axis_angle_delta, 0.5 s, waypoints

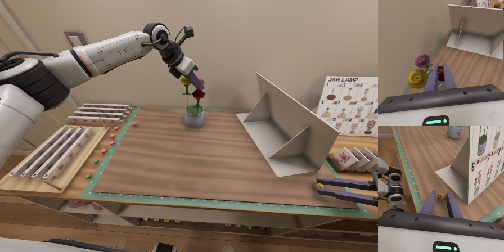R 403 -444 39, 35 68 -65, 89 -45 0, 34. L 683 46 257, 44 -48 -76, -73 -68 1, 17. Base. Camera 151 12 520, 71 11 -69, 15 -99 0

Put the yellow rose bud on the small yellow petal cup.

right position: 0.0 0.0 0.0
left position: -0.1 0.1 -1.5; rotation: 0.86 -0.50 0.08 0.4; gripper: 1.0
base: 0.0 0.0 0.0
